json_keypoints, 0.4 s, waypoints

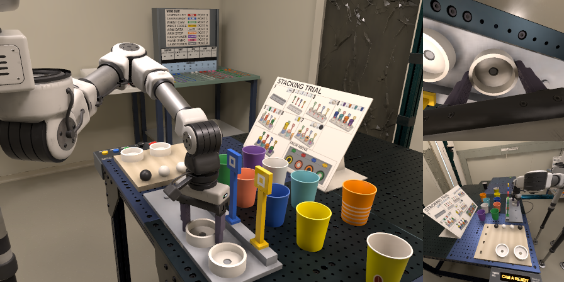R 527 -91 31, 0 0 -100, -50 87 0, 75. Base. Camera 214 -676 492, 47 81 -35, 87 -49 1
{"arm": {"points": [526.8, -90.8, 151.4, 550.4, -132.0, 31.4, 502.9, -49.5, 31.4]}, "base": [0.0, 0.0, 0.000]}

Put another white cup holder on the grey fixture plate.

{"arm": {"points": [526.9, -90.9, 151.4, 553.6, -137.7, 31.2, 499.7, -43.8, 31.5]}, "base": [-0.1, 0.2, 0.000]}
